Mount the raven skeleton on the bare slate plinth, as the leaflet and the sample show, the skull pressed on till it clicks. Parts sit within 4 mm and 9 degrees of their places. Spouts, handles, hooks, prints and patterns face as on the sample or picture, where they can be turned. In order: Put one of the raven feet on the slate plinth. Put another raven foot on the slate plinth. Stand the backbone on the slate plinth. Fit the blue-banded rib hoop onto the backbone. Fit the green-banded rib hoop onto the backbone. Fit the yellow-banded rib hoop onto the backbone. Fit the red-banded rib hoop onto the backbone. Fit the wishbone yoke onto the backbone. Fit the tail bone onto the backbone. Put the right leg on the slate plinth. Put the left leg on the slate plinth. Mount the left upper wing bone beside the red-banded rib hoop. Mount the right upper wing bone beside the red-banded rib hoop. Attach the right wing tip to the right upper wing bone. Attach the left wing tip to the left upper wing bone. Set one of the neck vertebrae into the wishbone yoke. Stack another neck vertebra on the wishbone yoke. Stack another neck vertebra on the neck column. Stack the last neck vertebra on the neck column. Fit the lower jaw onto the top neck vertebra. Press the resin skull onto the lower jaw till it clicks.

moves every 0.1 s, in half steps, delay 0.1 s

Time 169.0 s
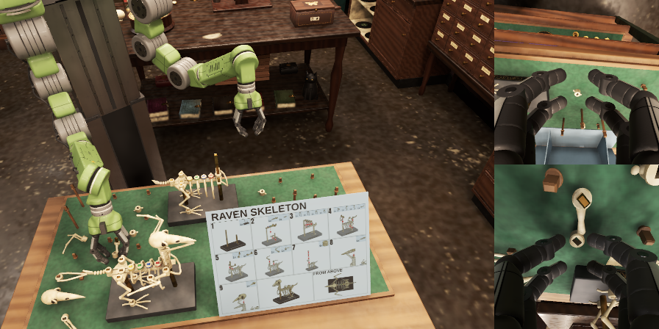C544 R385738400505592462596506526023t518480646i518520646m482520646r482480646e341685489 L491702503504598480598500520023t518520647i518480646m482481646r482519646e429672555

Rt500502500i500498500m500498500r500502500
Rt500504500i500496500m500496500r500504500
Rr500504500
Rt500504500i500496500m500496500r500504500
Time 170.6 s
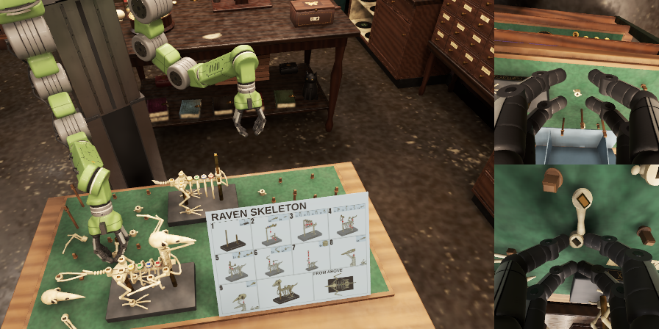C544 R385738400505592462596506526012t518486646i518514646m482507646r482494646e341685489 L491702503504598480598500520023t518520647i518480646m482481646r482519646e429672555

Rt500508497i500487495m500486494r500514493
Rt500516492i500476488m500476486r500525485
R498498501t500519490i500473485m500472482r500528481
R498490501r500527483
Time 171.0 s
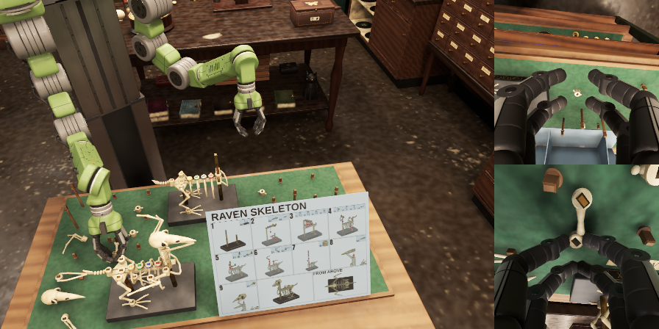C544 R385738400505592462596506526010t518487646i518513646m482506646r482496646e341685489 L491702503504598480598500520023t518520647i518480646m482481646r482519646e429672555

R499482503t500519491m500472483r500528483
R500474504i500474487
R507466507501498502500
R522456517502494503500
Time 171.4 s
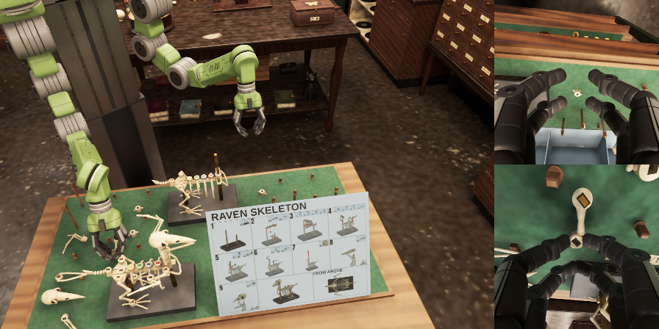C544 R385735400505592462596506526010t518487645i518513645m482505646r482496646e341685490 L491702503504598480598500520023t518520647i518480646m482481646r482519646e429672555

R542448530506488506500
R557440542509484506500
R565434549510482508500
R568430550510480508500
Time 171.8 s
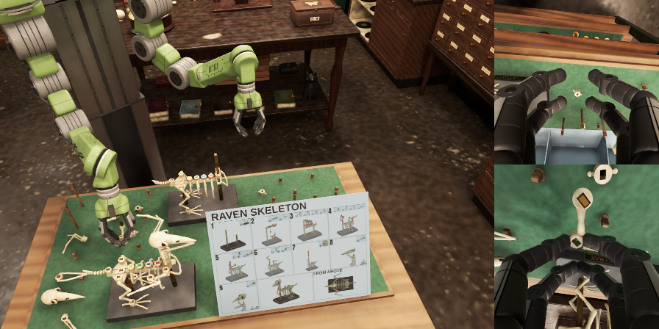C544 R394724407505594466593508535010t518487645i518513646m482505646r482496646e344682488 L491702503504598480598500520023t518520647i518480646m482481646r482519646e429672555

R569428551511480507500
R569430551512480504500
R569432551512480504500
R568430550510478505500
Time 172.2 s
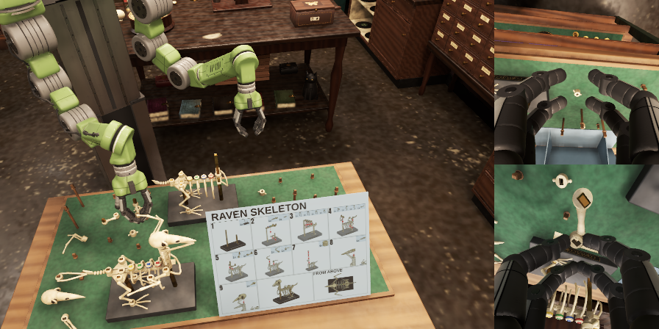C544 R409710417505596473587509548010t518487645i518513646m482505646r482496646e352675486 L491702503504598480598500520023t518520647i518480646m482481646r482519646e429672555

R568430550510478505500
R569432551510480505500
R570436553512480504500
R572440556512480504500
